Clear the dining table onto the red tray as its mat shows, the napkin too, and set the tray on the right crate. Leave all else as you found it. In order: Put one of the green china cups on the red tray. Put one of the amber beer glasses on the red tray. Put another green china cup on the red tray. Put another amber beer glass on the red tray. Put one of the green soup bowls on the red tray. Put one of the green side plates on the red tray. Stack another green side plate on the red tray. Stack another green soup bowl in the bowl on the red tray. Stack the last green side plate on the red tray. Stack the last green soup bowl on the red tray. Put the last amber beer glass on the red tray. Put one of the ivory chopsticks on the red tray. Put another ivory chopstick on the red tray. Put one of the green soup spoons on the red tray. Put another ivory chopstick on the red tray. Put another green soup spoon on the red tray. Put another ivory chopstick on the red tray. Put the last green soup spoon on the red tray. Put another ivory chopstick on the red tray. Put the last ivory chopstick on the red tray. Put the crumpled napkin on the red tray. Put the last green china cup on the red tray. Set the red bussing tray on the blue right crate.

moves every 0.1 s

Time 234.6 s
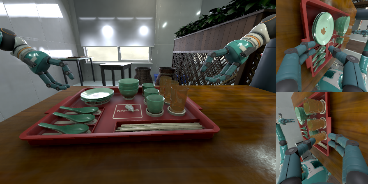C521 R566518348424565498564576502033t500474645i512524646m488524647e620472276 L429527350577564500564423501034t500526646i512475646m488475646e385484275 E500521

R484523502500498500500
R491512501
R496505500
R498503500500499500500
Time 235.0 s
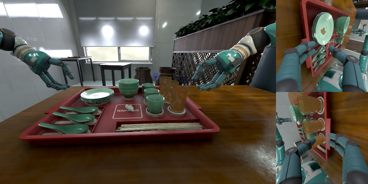C521 R561525349424564496564576503033t500474645i512524646m488524647e618476278 L429527350577564500564423501034t500526646i512475646m488475646e385484275 E500521

hold
hold
hold
hold
R498513501 L490506494500498500500
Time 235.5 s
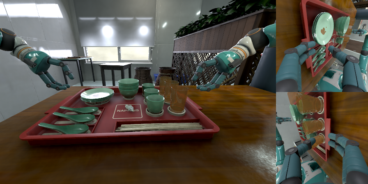C521 R561525349424564495564576504033t500474645i512524646m488524647e617476279 L429527350577564500564423501034t500526646i512475646m488475646e385484275 E500521

R495527503 L480513489500497500500
R492533502500499500500 L478520488500496500500
R490528502e490513506 L484524490501497500500
R487518501e493507504 L494526494
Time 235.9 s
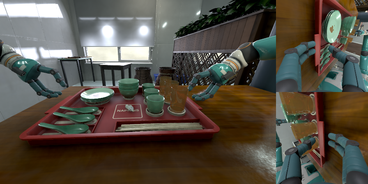C521 R558537350424564495564577504033t500474645i512524646m488524647e613482281 L421535345576564504564424503034t500526646i512475646m488475646e380487269 E500521

R485507500e496503503 L504523498
R486503499e498501502 L512515500
R489501499 L515506501
R494500500 L513502501
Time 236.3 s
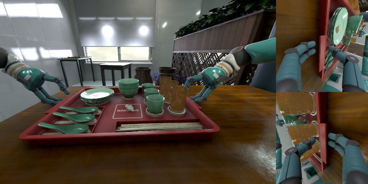C521 R552539350424564495564576504033t500474645i512524646m488524647e612483282 L425541345576564505564423503034t500526646i512475646m488475646e381490269 E500521

R497500500 L510501500
L506500500
L504500500
hold
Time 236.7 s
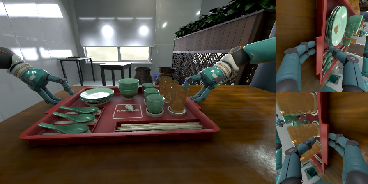C521 R551539350424564495564576504033t500474645i512524647m488524647e612483282 L428542345576564505564424503034t500526646i512475646m488475646e381490269 E500521

hold
hold
R499500500t500505500i500495500m500495500 L500500500t500495500i500504500m500504500
L501500500
R499501500t500505500i500495500m500495500 L501501500t500495500i500504500m500504500
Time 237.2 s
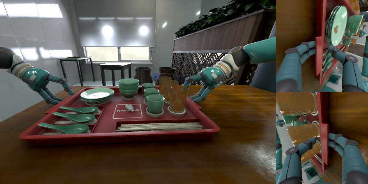C521 R551539350424564495564576504027t500477646i512522647m488522647e612483282 L428542345576564505564423503028t500523646i512477646m488477646e382490269 E500521

R498501500t500505500i500495500m500495500 L501501500t500495500i500504500m500504500
Rt500505500i500501500m500495500 L501501500t500495500i500505500m500504500
R499500500t500505500i500501500m500494500 L502500500t500495500m500504500
R498500500t500505500m500500499 L502500500t500495500i500505500m500504500
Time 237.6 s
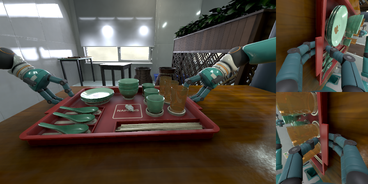C521 R550539350424565495564576504019t500483645i512520647m488518647e612483282 L429542345576564504564424503019t500517646i512481647m488481646e382491269 E500521

Rt500505500 Lt500495500i500499500m500499500
R499500500t500505500m500501499 L501500500t500495500i500499500m500499500
R499500500t500505500 Lt500495500
Rt500505500 L501500500t500495500
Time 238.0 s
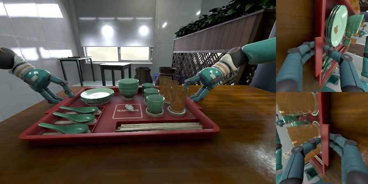C521 R550540350424564495564576504014t500489645i512521647m488519647e612483283 L429542345576564505564423503014t500511646i512480647m488480647e382491269 E500521

R500501500t500505500 Lt500495500
Rt500505500 L500501500t500499500i500502500m500501500
Rt500509495i500491497m500492497 Lt500491495i500510497m500509497
R500497500t500504497i500495499m500495499 L500497500t500479487i500519492m500519493
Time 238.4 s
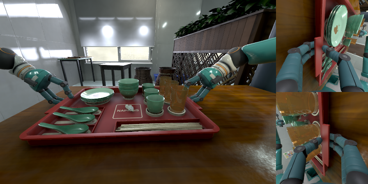C521 R549540350424564495564577504009t500493646i512520646m488519646e611484283 L430542345576564505564423503009t500507645i512482647m488482646e382491269 E500521

R501492500t500505497i500495499m500494499 L500491500t500470479i500527488m500526488
R501481500i500495499m500494499 L500481500t500474482i500526487m500525488
R502471500t500504499i500493498m500492498 L501470500t500479486i500528486m500528487
R506460500t500503499i500490497 L504461501t500481488i500530485
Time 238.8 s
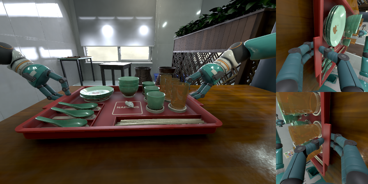C521 R550534350424565495564576504007t500498643i512522648m488521648e613481282 L430536345577564504564423504000t500499641i512482647m488482646e380488268 E500521

R509458498501501501500t500503499m500489497 L507456502500501500500m500528486
R511458498501502500500t500503499i500489496m500489496e512476492 L509457503500502501500
R513456497500502500500t500503498i500488496m500488496e511476493 L510459504501502501500
R513456497500502500500t500503498m500487495e509479493 L510460503501502501500
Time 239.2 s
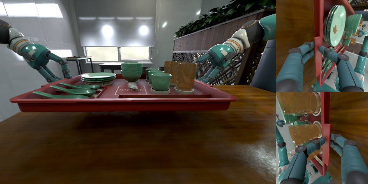C521 R554517349423564497564577503004t500500642i512521648m488521648e618472279 L434519346577564503564423503000t500500641i512482647m488482646e380481271 E500521

R512459496t500504498i500487495e508481492 L510460502500502501500
R512459497500502500500i500486495m500486495e507480493 L510459503501502501500t500482489
R512461496t500504498e505482495 L510462503500502500500
R511462497500501500500t500505498i500485495m500485495e504484494 L509463503
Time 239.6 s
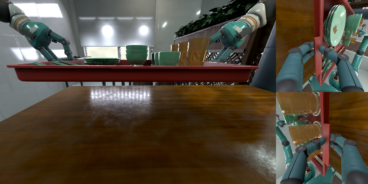C521 R559501348423564498564577501002t500501641i512521647m488520647e621464275 L439503348577564500564423501000t500500641i512482647m488482647e383475275 E500521

R509467497501501500500t500505497e503486496 L508468502501501501500
R506481497500501499500t500506496i500484494m500485494 L504482500
Rt500507496m500484494 L501492499501501501500
Rt500507496i500483494m500483494 L499498499t500483490i500530484m500529485
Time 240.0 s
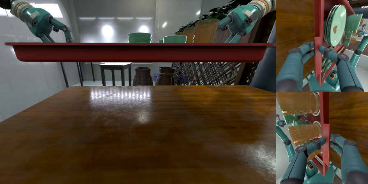C521 R561492347423564499564577500002t500501641i512520647m488520647e622460274 L441495349577564500564423500000t500500641i512482647m488482647e384472277 E500521

Rt500508495i500483493m500482493
Ri500482493
Rt500509495i500481493m500481493
Rt500510494i500481492m500481492 L499497498501500502500
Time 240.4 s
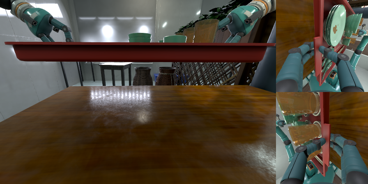C521 R561493347423564499564577500001t500501641i512520647m488520647e622461274 L441495349577564500564423500000t500500641i512482647m488482647e384472277 E500521

Ri500480492m500480492 L499497497
Rt500511494m500479492 Lt500484491i500531483
Rt500511493i500479491m500479491
Rt500512493i500478491m500478491
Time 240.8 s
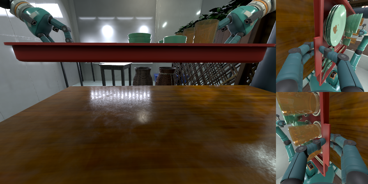C521 R561493347423564499564577500001t500502641i512520647m488520647e622461274 L441495349577564500564423500001t500500641i512482647m488482647e384471276 E500521

Rt500513492
Ri500477490m500477490 B500499498
Rt500514491m500476490 Lt500485492m500530484 B499496492
Ri500476489m500475489 B498493482
